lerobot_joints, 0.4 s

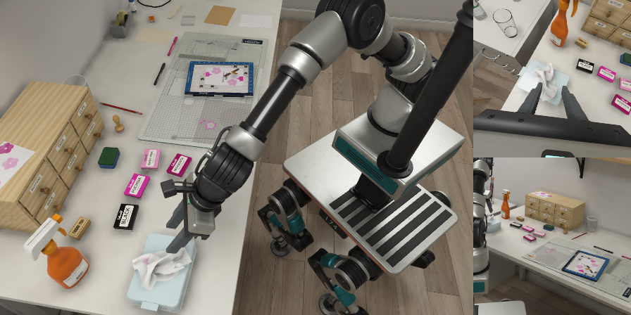R joints -78 46 20 79 -47 39 -119, 77 705 154, 23 43 -87, 88 -48 -1, 50. Torso joints 151. Camera -300 795 900, 50 -36 -79, -58 -81 0
{"j1.pos": -77.7, "j2.pos": 45.6, "j3.pos": 20.4, "j4.pos": 79.5, "j5.pos": -46.6, "j6.pos": 38.5, "j7.pos": -119.3, "grip.pos": 39, "t1.pos": 151.0}

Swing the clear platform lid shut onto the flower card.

{"j1.pos": -80.7, "j2.pos": 36.9, "j3.pos": 10.9, "j4.pos": 93.5, "j5.pos": -44.8, "j6.pos": 40.6, "j7.pos": -93.8, "grip.pos": 37, "t1.pos": 150.9}
